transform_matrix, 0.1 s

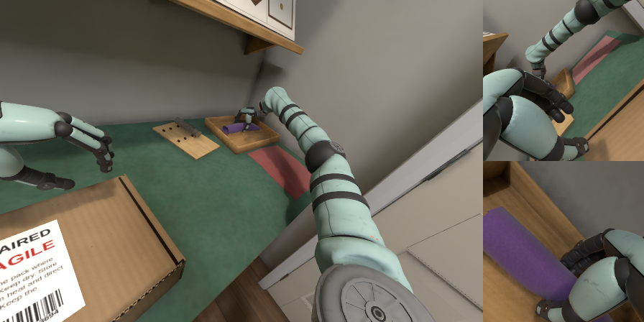R 702 -583 21, 4 0 -100, 100 1 4, 34, tips 14 16 104, 18 63 105, 3 62 105. L 495 -62 144, 2 -39 -92, -3 92 -39, 29, tips 12 -19 104, 18 -60 105, 3 -60 105. Base. Head -46 20. Camera 288 -68 334, 45 -67 -59, -65 -70 31
right matrix: -0.005 0.999 0.037 0.702 1.000 0.006 -0.003 -0.583 -0.003 0.037 -0.999 0.021; gripper: 0.034; thumb: 0.014 0.016 0.104; index: 0.018 0.063 0.105; middle: 0.003 0.062 0.105
left matrix: -0.999 -0.033 0.016 0.495 -0.037 0.920 -0.390 -0.062 -0.002 -0.391 -0.921 0.144; gripper: 0.029; thumb: 0.012 -0.019 0.104; index: 0.018 -0.060 0.105; middle: 0.003 -0.060 0.105
base: 0.000 0.000 0.000
head: -0.798 0.352

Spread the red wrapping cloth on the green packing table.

right matrix: -0.005 0.999 0.038 0.700 1.000 0.005 -0.002 -0.583 -0.003 0.038 -0.999 0.021; gripper: 0.042; thumb: 0.013 0.011 0.104; index: 0.018 0.067 0.105; middle: 0.003 0.067 0.105
left matrix: -0.999 -0.033 0.016 0.495 -0.037 0.919 -0.392 -0.062 -0.002 -0.392 -0.920 0.144; thumb: 0.013 -0.019 0.104; index: 0.018 -0.059 0.105
head: -0.795 0.353
